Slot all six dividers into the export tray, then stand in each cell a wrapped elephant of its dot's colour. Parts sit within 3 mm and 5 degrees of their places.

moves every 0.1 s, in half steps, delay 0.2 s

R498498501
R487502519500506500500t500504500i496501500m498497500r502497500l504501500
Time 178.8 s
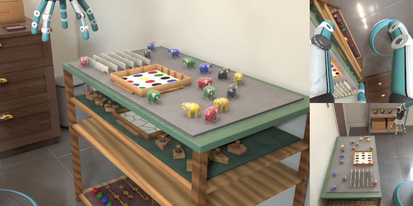C523 R438556528500600500425500566158t500410647i585472647m553573647r447573647l415472647e362434560

R471506546500516500500t500507500i493502500m496494500r504494500l507502500
R455510576500524500500t500510500i491503500m494492500r506492500l509503500
R443512598500532500500t500510500i491503500m494492500r506492500l509503500
R436514609500536500500t500509500i490503500m494492500r506492500l510503500
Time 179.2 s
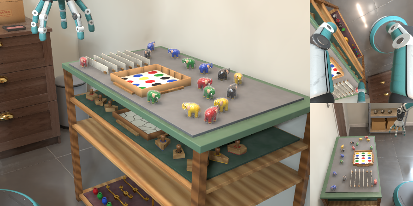C523 R434557535500600500430500572152t500416647i580474647m550568647r450568647l420474647e360432562

R435514611500536500500t500506500i490504500m494492500r506492500l510504500
R435516611500536500500t500505500i490504500m494491500r506491500l510504500
R435516611503536500500t500505500i490504500m494491500r506491500l510504500
R435516611503536500500t500507500i490503500m494491500r506491500l510503500
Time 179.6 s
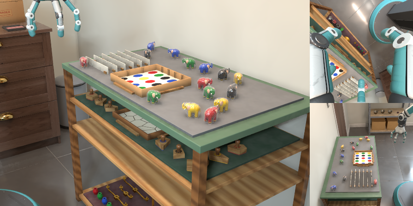C523 R420561559500600499452501588128t500427647i568478647m542558647r458558647l432478647e349428571

R435516608501538502500t500507500i489503500m493491500r507491500l511503500
R436516609501538502500t500508500i489503500m493491500r507491500l511503500
R438516611503536500500t500508500i489503500m493491500r507491500l511503500
R447514597503532500500t500509500i489504500m493491500r507491500l511504500
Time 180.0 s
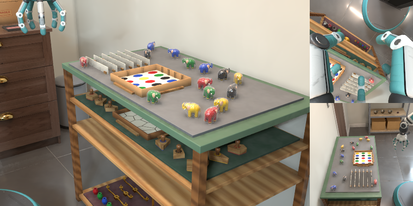C523 R408564580500600499475501597108t500434647i557482647m536549647r464549647l443482647e339426575

R471506555501518502500t500509500i489504500m493491500r507491500l511504500
R493500517t500509500i489504500m493490500r507490500l511504500
Rt500509500i489504500m493490500r507490500l511504500
R503500497t500510500i489504500m493490500r507490500l511504500
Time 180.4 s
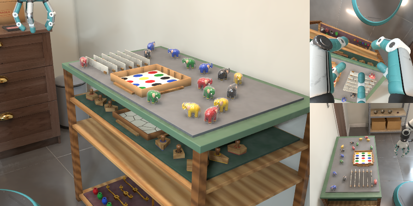C523 R397567599500600499497501600080t500446647i543486647m526537647r474537647l457486647e335426577

Rt500511499i489503499m493490499r507490499l511504499
Rt500511499i488503499m493490499r507490499l512503499
Rt500511500i489503500l511503500
Rt500511500i495502500m497496500r503496500l505501500
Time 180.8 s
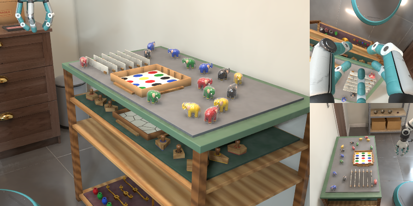C523 R397567599500600499497501600053t500458647i530490647m518525647r482525647l470491647e336426577

Rt500511500i496502500m497496500r503496500l504501500
Rt500511500
Rt500505498i490503496m494492496r506492496l510504496
Rt500501500i499500500m500499500r500499500l501501500
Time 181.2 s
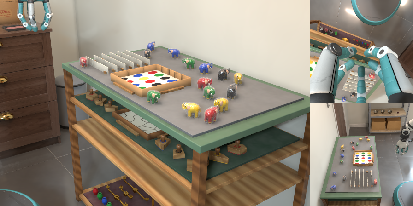C523 R397567599500600499496501600033t500472647i522493647m514519647r486519647l478493647e336426577

R498500510500504500500t500502501m501501501r499501501
R496504544500512500500t500507497i492502496m496494496r505494496l508502496
R493508580500520500500t500500501i502499501m501502501r499502501l498499501
R484512610501530502500t500500501i503499501l497499501
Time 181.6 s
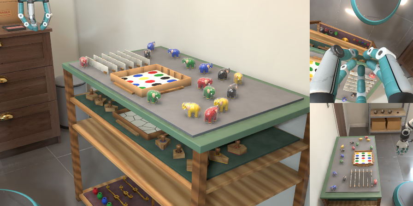C523 R397567601500600499499501600026t500476647i519494646m512516646r488516646l481494646e336426577

R472514626503536500500
R458516630502538499500t500501500m501502501
R442516625503540500500
R429516616503540500500
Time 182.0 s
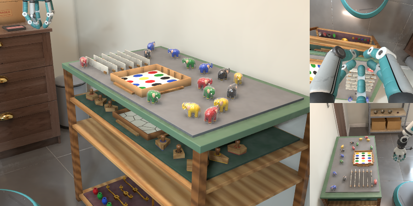C523 R392570626500600499522501598027t500478647i520493646m512517646r488517646l480494646e342427585

R418516607503540500500
R404516597503538500500
R403514583504536502500
R414510562503530503500
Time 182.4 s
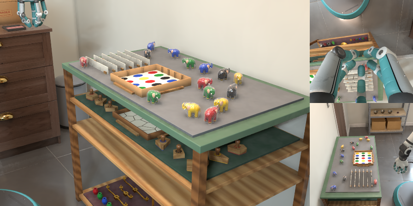C523 R376574651501600499550500587027t500479647i521493646m512517647r487518647l479493646e343430597

R436508540503520503500
R468502518501510502500
hold
R500498497
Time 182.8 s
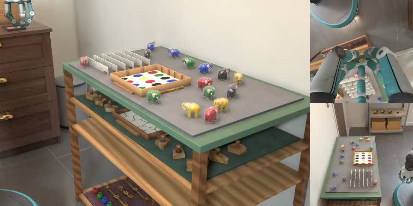C523 R359576664500600500565500576027t500479647i521493646m512517647r487518647l479493646e339432605

hold
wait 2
R502498496
R500496494
hold
